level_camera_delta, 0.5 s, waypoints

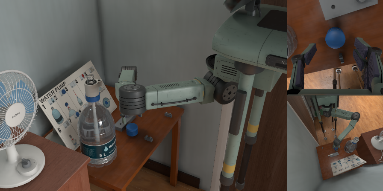R -72 1017 1322, 1 100 -1, 72 0 69, 81. Base. Camera 1124, -1 56 83, 100 1 0

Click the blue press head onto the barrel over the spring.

R501546500501500501500 B500500500
